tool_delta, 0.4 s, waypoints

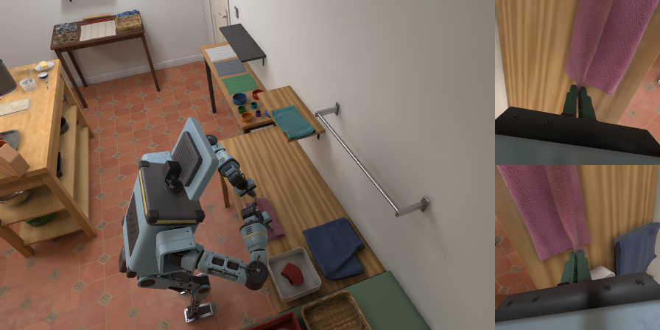R 46 1477 913, 43 89 17, 84 -46 29, 3. L -31 1478 1138, 43 89 15, -84 45 -30, 6. Base. Camera 2349, -3 73 68, 100 4 0

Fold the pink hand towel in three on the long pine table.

R501474510485499500497 L501527511515499501502
